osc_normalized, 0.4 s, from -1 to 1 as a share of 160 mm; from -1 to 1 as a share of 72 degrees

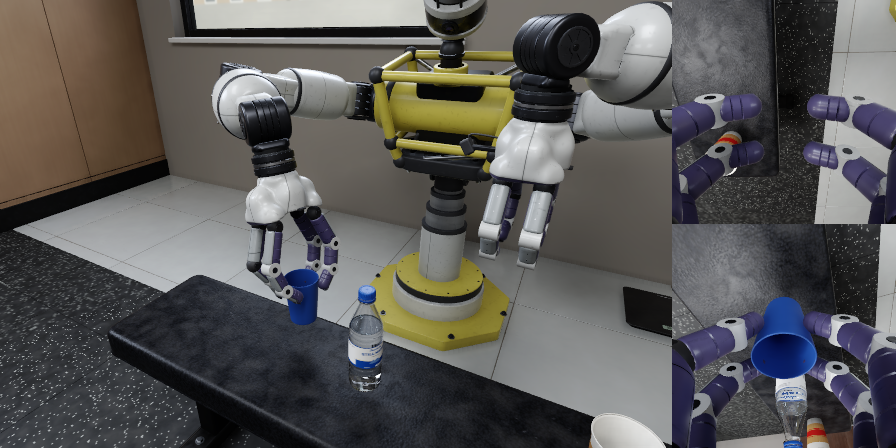R 888 -57 589, 8 25 -97, -96 29 0, 44, tips 30 -35 234, 29 35 234, -29 35 234, -29 -35 234. L 770 322 710, 0 0 -100, -100 2 0, 46, tips 30 36 211, 29 -36 210, -29 -35 210, -29 36 211. Camera 1478 376 1070, -78 -46 -43, -50 86 -1

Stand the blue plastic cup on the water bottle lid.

[-0.001, -0.002, 0.027, 0.000, 0.000, 0.000, 0.71, 0.000, 0.000, 0.000, 0.000, 0.000, 0.000, 0.000, 0.000, 0.000, 0.000, 0.000, 0.000, 0.000, 0.000, 0.000, 0.000, 0.000, 0.000, 0.54, 0.000, 0.000, 0.000, 0.000, 0.000, 0.000, 0.000, 0.000, 0.000, 0.000, 0.000, 0.000]
